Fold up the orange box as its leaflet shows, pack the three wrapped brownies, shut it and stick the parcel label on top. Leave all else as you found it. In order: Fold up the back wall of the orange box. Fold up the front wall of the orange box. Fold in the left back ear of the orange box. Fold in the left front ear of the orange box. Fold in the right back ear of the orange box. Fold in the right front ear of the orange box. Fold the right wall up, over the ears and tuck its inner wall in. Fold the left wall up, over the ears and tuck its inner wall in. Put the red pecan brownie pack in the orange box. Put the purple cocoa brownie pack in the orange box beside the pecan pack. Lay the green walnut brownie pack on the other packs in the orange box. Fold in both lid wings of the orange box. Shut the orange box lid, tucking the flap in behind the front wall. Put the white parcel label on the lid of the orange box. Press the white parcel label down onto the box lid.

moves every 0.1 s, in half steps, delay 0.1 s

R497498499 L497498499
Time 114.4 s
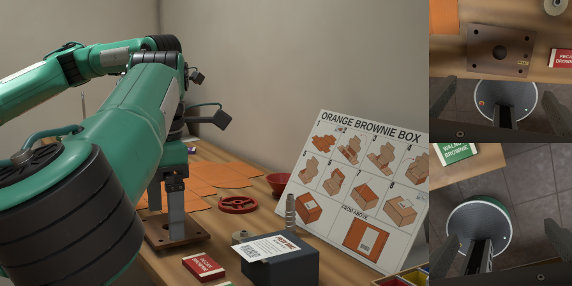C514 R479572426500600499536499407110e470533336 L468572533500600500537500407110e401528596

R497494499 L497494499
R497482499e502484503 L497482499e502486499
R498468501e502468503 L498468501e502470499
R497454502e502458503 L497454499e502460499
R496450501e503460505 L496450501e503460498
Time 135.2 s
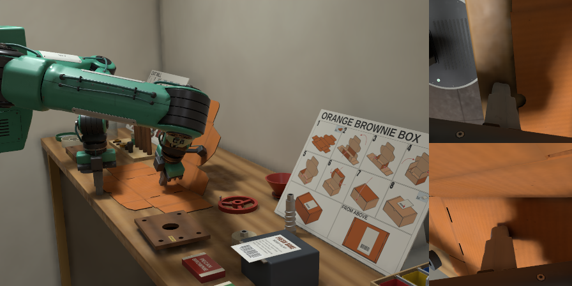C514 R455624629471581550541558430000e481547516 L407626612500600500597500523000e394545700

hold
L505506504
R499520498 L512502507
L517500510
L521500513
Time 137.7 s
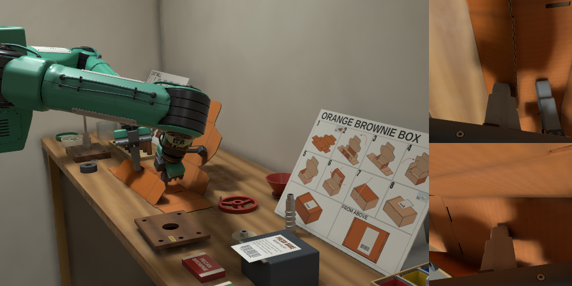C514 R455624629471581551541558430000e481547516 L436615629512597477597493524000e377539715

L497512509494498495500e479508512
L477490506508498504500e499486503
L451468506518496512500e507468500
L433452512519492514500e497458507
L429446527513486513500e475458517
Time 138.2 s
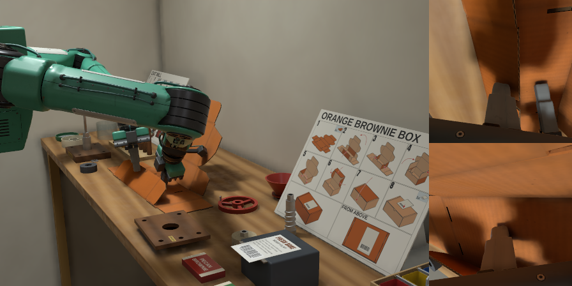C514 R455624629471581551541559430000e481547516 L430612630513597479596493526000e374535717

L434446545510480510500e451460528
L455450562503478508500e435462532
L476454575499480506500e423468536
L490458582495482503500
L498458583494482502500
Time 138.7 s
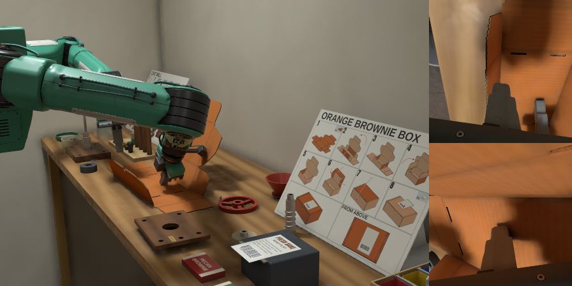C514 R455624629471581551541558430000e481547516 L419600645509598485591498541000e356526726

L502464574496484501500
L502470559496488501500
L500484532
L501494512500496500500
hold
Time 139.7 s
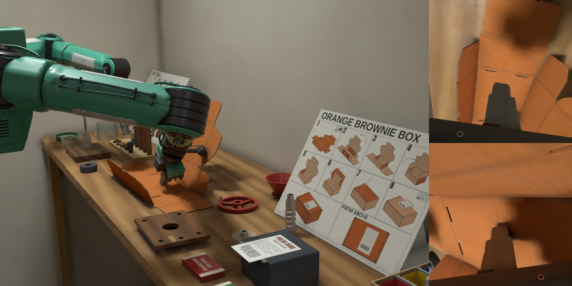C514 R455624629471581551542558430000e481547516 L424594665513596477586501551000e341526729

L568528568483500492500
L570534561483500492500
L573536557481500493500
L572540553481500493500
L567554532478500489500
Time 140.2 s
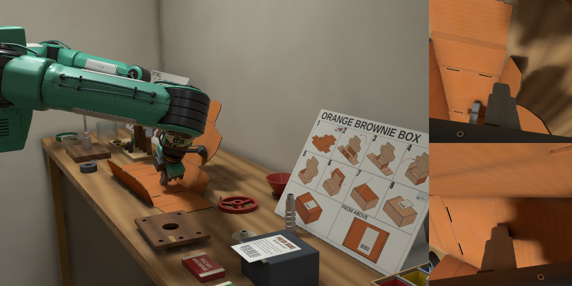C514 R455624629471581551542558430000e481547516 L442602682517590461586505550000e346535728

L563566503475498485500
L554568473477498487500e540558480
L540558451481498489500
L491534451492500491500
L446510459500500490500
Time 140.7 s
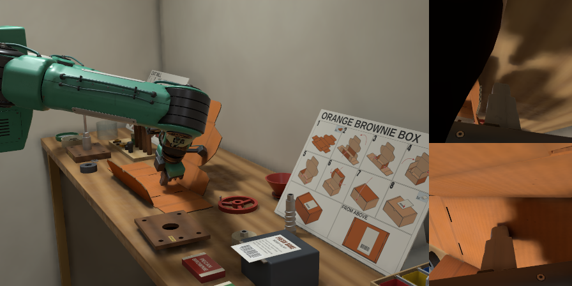C514 R455624629471581551541558430000e481547516 L456617679526579445586506550000e353547724

R497498499500500500500 L500498500500500500500
L501500497
hold
hold
hold
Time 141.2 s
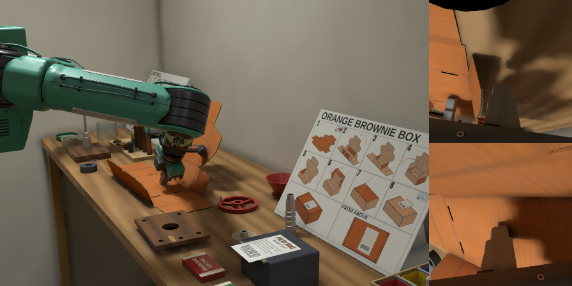C514 R455624629471581551541559430000e481547515 L455617678526579445586506550000e353547724

R499512498 L495496496510500500500
R501520497 L488494493520500501500
R499520496 L473494485525500498500
R499520496 L455500477523500494500
L444496468513500491500
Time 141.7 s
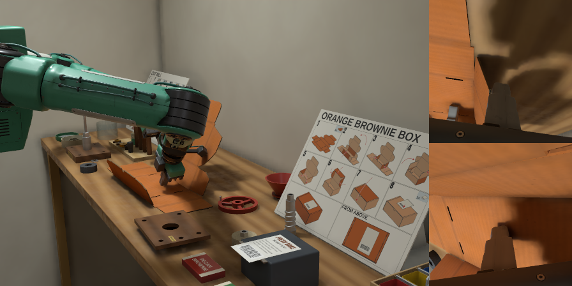C514 R455624629470580552541560431000e481548515 L450617676528586457586497550000e350542726

L446486459505500489500
L460486448502500484500
L475488438500502478500
L493494432505502479500
L505500436512500482500e525502495
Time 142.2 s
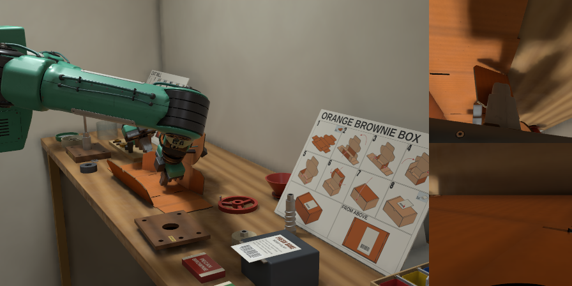C514 R455624629471580552541560431000e481548515 L440614662541582460585482550000e341541728

L518506444522498485500
L525510454529496485500
L531510464533492488500
L535508474532490490500
L535508481526490492500
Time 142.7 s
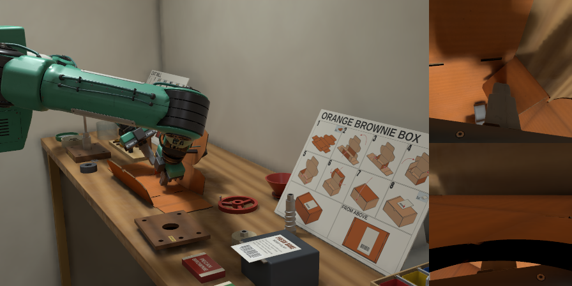C514 R455624629470580552541560431000e481548515 L447616651552584483579460546000e355546724

L534510489522492493500
L530510494518494495500
L519510497512496497500
L484510494501500504500
L447506493491502511500e471492515
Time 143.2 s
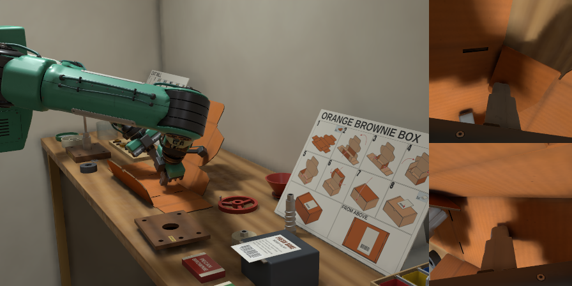C514 R455624629470580552541560431000e481548515 L451619649555583495576452544000e363550720

L423484504484502518500e452468525
L416462518482500524500e436452534
L419442523484500526500e436440531
L423434521485500527500
L420436513487502528500
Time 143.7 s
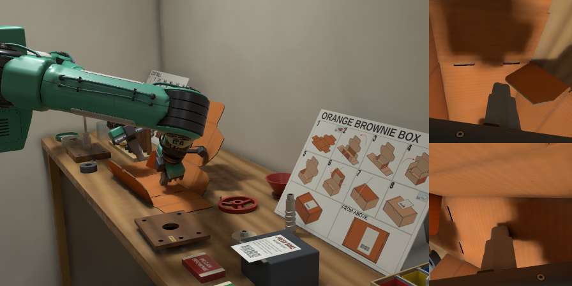C514 R455624629470580552541560431000e481548515 L431609653538591483583475549000e348538727

L412450506486502526500
L405482499487502523500
L401514492487504521500
L408542485490502514500e443512505
L420556482496500505500e457516500
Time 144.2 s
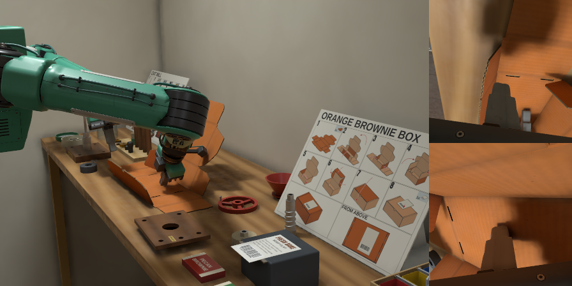C514 R455624629470580552541560431000e481548515 L409605653521594473587495549000e334534730

L450556480508500490500e474528498
L484548480514498478500e497536495
L507540478515498473500
L520532484514498474500
L542512512
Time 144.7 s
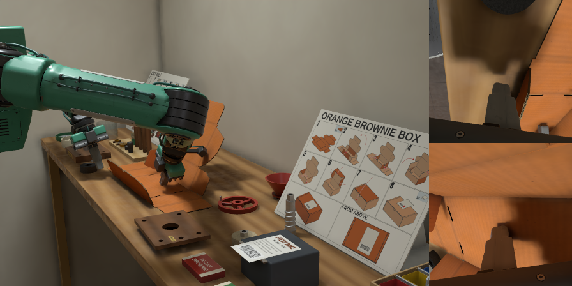C514 R455624629470580552541560431000e481548515 L402619647536591482584476549000e329544729

L562492542501500497500
L575480539496500508500
L573478516491500516500e562474499
L570476489488500518500e579480492
L560480471488500518500e583484487
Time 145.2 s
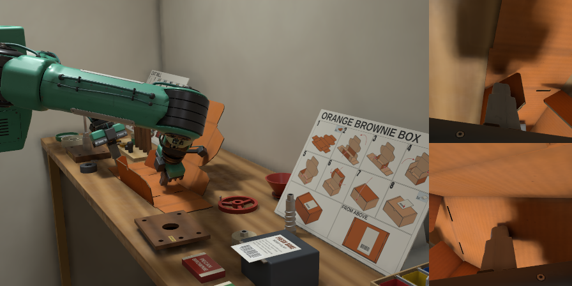C514 R455624629470580552541560431000e481548515 L420616653529593478586485550000e341540728

L547490456490500517500
L537498448491500516500
L522502444492500513500
L511506444496500508500
L495510450498500504500
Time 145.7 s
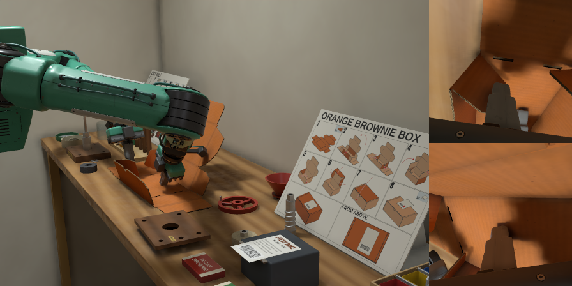C514 R455624629470580552541560431000e481548515 L428615640517594471587500550000e359541724

L487512456
L485510467
L486508476
L491506487
L496502493
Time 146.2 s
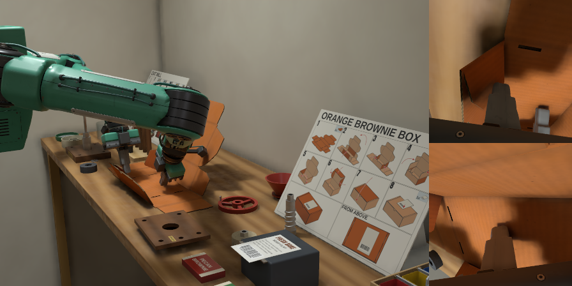C514 R455624629470580552541560431000e481548515 L425617633517594470587500550000e363544722

hold
hold
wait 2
L500500500
L501500502
hold
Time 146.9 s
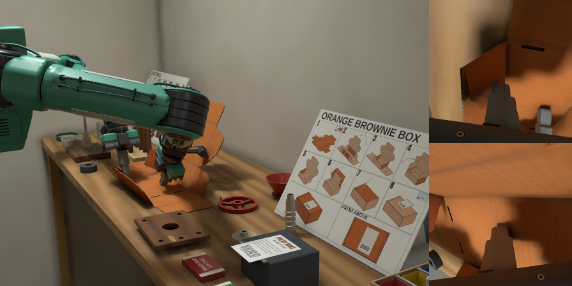C514 R455624629470580552541560431000e481548515 L425617632517594470587500550000e363544721

hold
hold
L518492526498498497500e488484508
R499516496 L535478556497498495500e472474516
R499504496 L528452577497500495500
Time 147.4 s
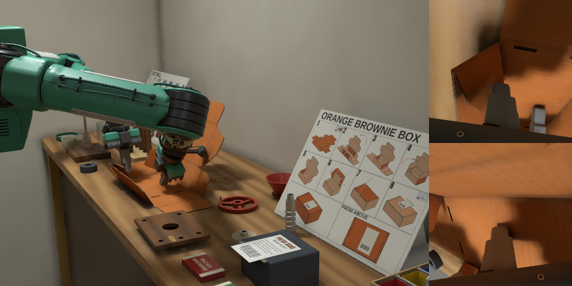C514 R455624629470580552541560431000e481548515 L429615638519593469586499551000e360541723

R499488496 L509428581501502497500
R501466487491504497500 L494406569511508502500
R501440477482508495500 L485400549521520505517
R502424467476514497500e510428500 L479432541526538502500
R502420464474522501500e508426497 L478474542526552499523
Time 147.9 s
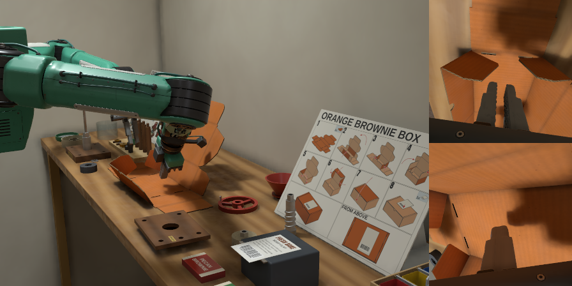C514 R456614625475586544538551423000e483538514 L428595655515596477593495537017e350528727

R499436470476534507500e504438499 L478502546523560499500
R495456475477542513500e502458496 L479506548520562501517
R495466475480546516500e501468497 L477504547517564500500
R495464475480548516500 L477498547516566499516
R495466475480550513500 L475496548516564499500
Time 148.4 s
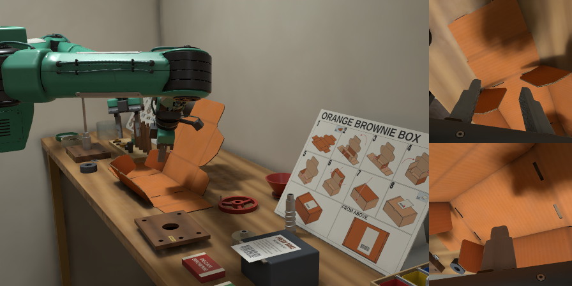C514 R455601618480592534501535406000e483525512 L422596668507599488598491480066e345525729

R493466476482548512500 L477494547516562502510e479486505
R495472479485542510500 L479494541511554502500e482486502
R496480483488530508500e499482498 L486494529507540503500
R496488491493516504500 L491496516504522502500e496502501
R498494497498506501500 Le498502501
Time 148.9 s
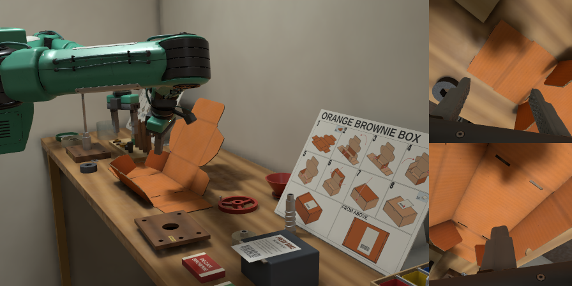C514 R454594614483594529468523408000e483519511 L418594677502600495581495442076e340522729

hold
hold
hold
R499498498
L498500497
hold
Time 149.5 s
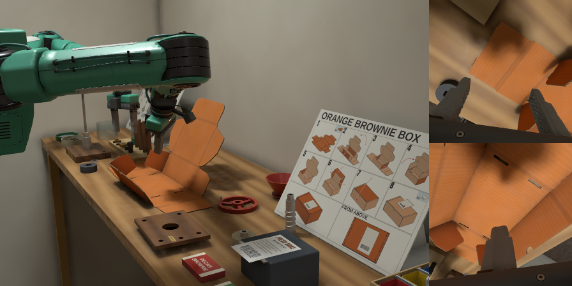C514 R454595614483594529468522408000e483520511 L418595677502600495581495442076e340523729

L498498497
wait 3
B500496500
B500483500
B500467501
B500455501
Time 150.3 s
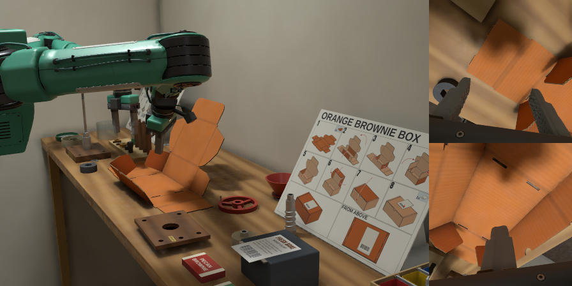C514 R456595610483594528468522408000e486520505 L420595673502600494581495442076e343523723

B499452500
B499459500
B500474501
hold
hold
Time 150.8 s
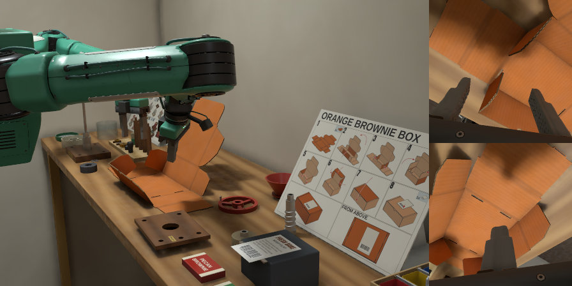C514 R466595592483594530468523408000e494520490 L429594655502600496581496442076e351523708

hold
hold
hold
hold
hold
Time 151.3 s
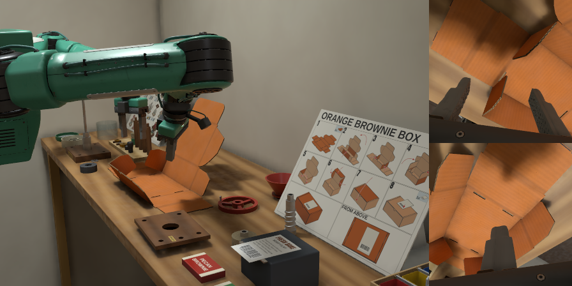C514 R465595593483594529468523408000e494520490 L429595656502600495581496442076e351523709

hold
hold
hold
R531502489501518509500 L502512499503516501507
R566508484502536521500 L503528501506532501518
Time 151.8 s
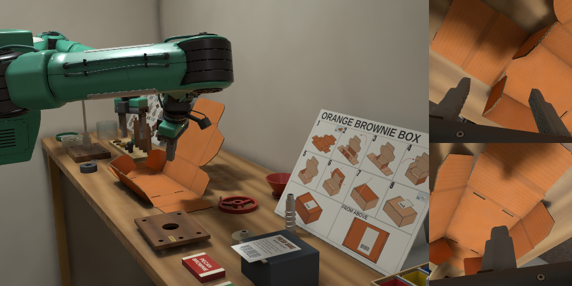C514 R467595593482594530464522409000e494520489 L429596657502600496579496439078e351523709

R592524493503548529500 L504542502506542501500
R600540509501554533500 L505550504506548501506
R604552521499558537500 L503568505506542501500
R600558529500556539500e502556525 L502582503504530502500
R571570541510544539500e499576530 L499584503503516501500e525530495
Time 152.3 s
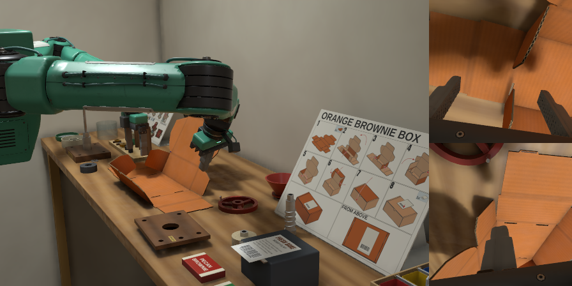C514 R493605596471586541422503438000e493533485 L430612658500600500552500415100e356529708

R539576558520532537500 L498578501
R498572569524518532500 L499558498
R471556571523508523500 L498540497
R469530547515502512500 L497528499
R484510518 L497522499
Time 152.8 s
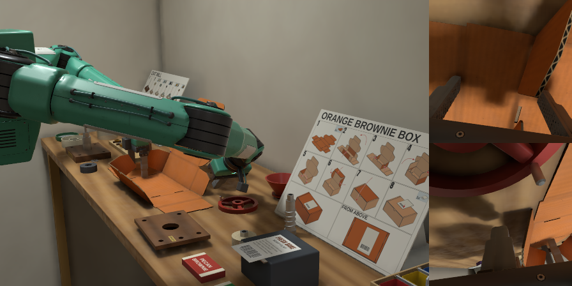C514 R494621612458569559414491450000e491555495 L430626658500600500550500413100e359535707

L497516499
hold
hold
hold
hold
hold
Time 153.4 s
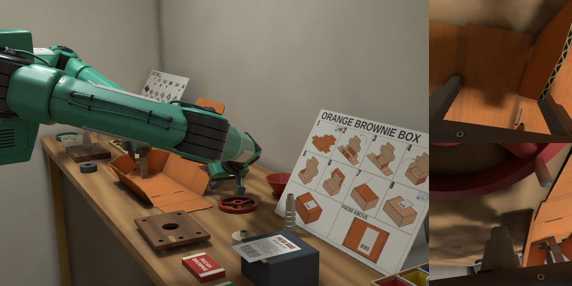C514 R494621612458568560414492450000e491555495 L430626658501600500550499413100e359535707

R500496500
R501496502
hold
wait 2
R473498477503500498500
R446496457505500494500
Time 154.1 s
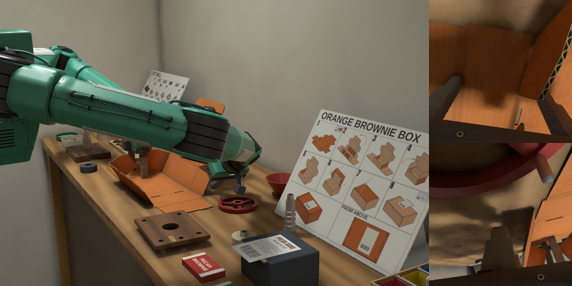C514 R494621612458568560414492450000e491555495 L430626658500600500550499413100e359535707

R433486454505500487500
R435472472504500478500e507450464
R435468496500500471500
R439470513496500469500
R451478521495500475500
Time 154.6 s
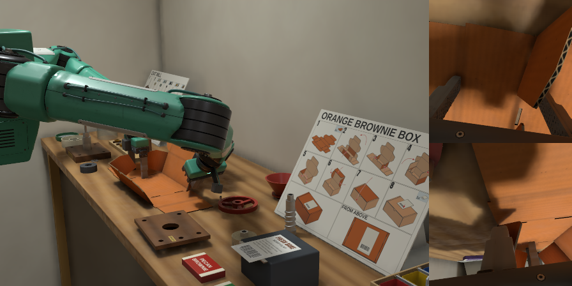C514 R477616605472573562414509450000e493540487 L430626658501600500550500413100e359535707

R466488521495502479500
R473496521494502480500
R474496522494502480500
R477498530494504473500
R483500538495506467500e499504563
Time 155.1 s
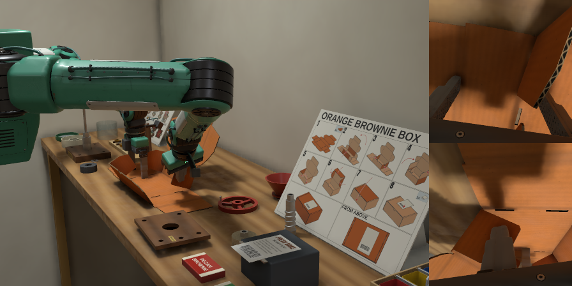C514 R470614610487580559416523451000e495531497 L430626658500600500550500413100e359535707

R489504544494508466500e496514573
R493508543492510467500e492518578
R500508539493510471500
R504510534495508479500
R509512528496506483500
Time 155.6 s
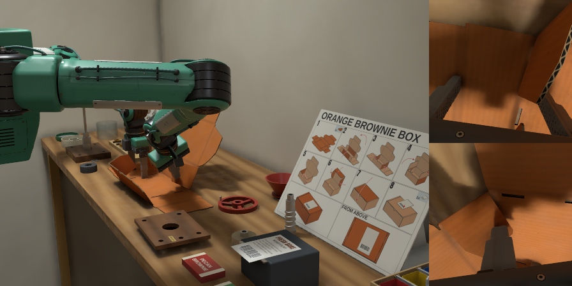C514 R467616620515583553422543455000e493534514 L430626658500600500550499413100e360535707

R507512517497504488500
R485510486497502502500
R466502453496500515500
R467480426491498523500
R479454415488498525500e513440433
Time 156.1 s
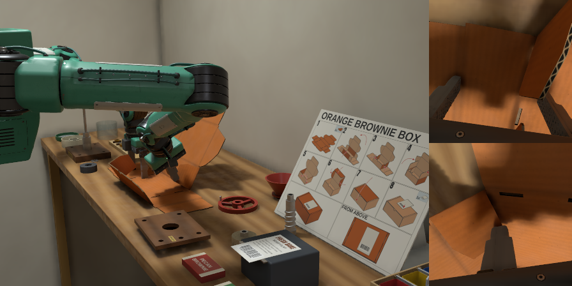C514 R464618618518585549422542455000e493535514 L430626658500600500550499413100e360535707

R483434415485500525500
R481426421483500521500
R468434420484500516500
R453454416489500512500e497462442
R443488416492500510500e496488452
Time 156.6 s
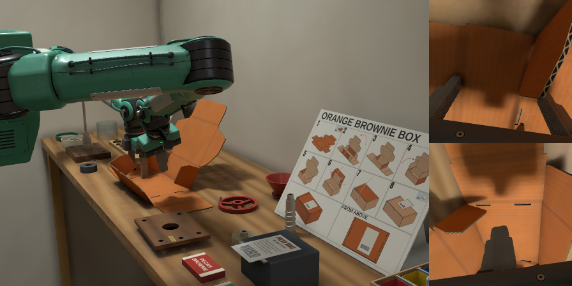C514 R457602597502592538416522451000e494519496 L430626658500600500550499413100e359536707

R439520421494500509500e500514457
R436546427e502536467
R440558437
R459560468508500490500
R480558499516498477500
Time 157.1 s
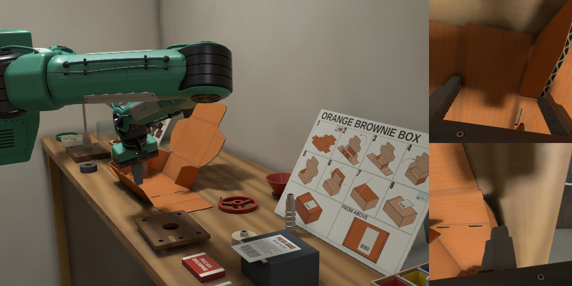C514 R443609579498593535415517450000e494525489 L430626658500600500550499413100e359535707

R492550517521498471500
R501540523519500475500e495568518
R536518529511500488500e498514504
R571496537501500502500e505456494
R572478545493500514500
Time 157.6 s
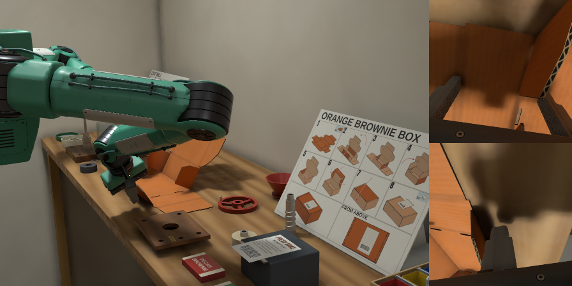C514 R443621583514587548420539454000e493542492 L430626658500600500550499413100e359535707

R549472554486500522500
R523470562484500526500
R503474565485500527500
R485484563486500529500
R473494557486500526500
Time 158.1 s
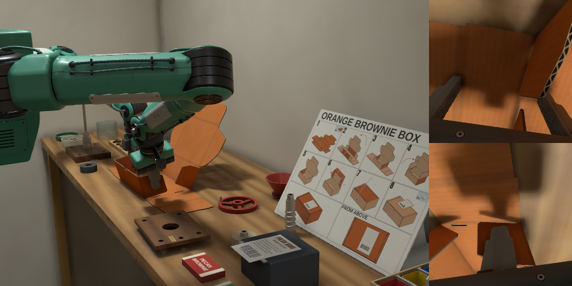C514 R454614598495593537414515450000e494524506 L430626658500600500550500413100e359535707

R463504545489500519500e494506562
R456510532493500512500
R456514520
R457516512499500503500
R465514505
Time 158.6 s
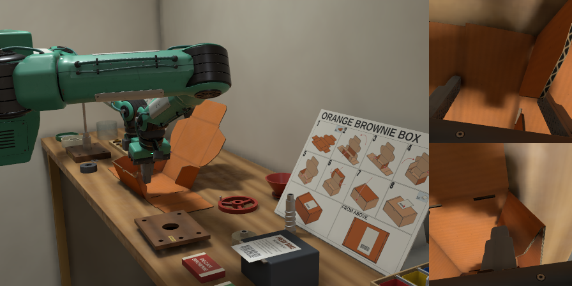C514 R445616608483594530414500450000e493526517 L430626658500600500550499413100e359536707

R477512501
R511510505
R544504509
R572490499499500498500e504486473
R578472486495500496500
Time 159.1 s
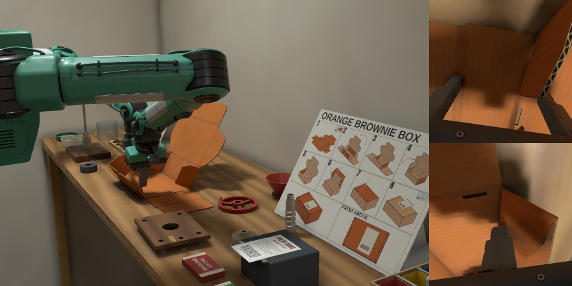C514 R444619609482594530414500450000e493529519 L430626658501600500550499413100e359536707

R564448476490496492500
R544428472488492489526
R526424478482494488500
R517432486476500490540
R513450498473508492540
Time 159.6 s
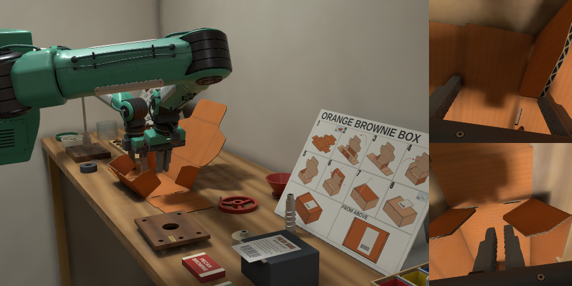C514 R459603604489598518416500446032e493514514 L430626658501600500550500413100e359535707

R513466505471512493540
R509480506475512495537e485470549
R505486504482510495500
R503492501491506497500
hold
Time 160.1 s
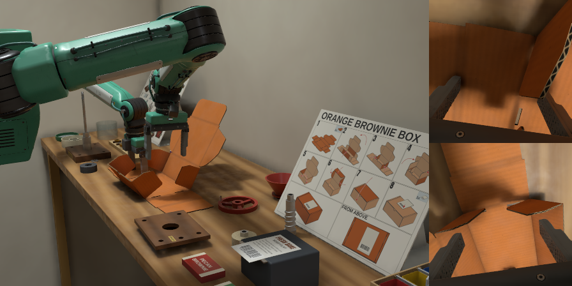C514 R461596605494600499411495454098e489507523 L430626658500600500550499413100e360535707

hold
hold
hold
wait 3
R503526493498504504503
R505548489496506508500
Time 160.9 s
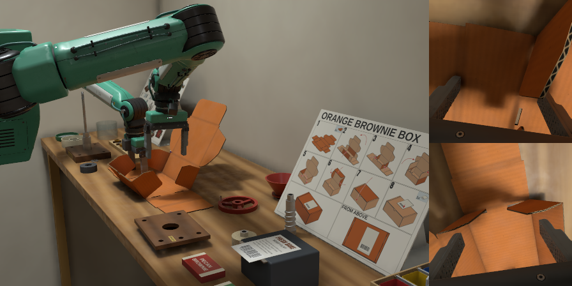C514 R462597605494600498410493456099e489508524 L430626658501600500550499413100e360535707

R504546492
R502530496
R499520498
R498518497498500501500
R495520496496500508500
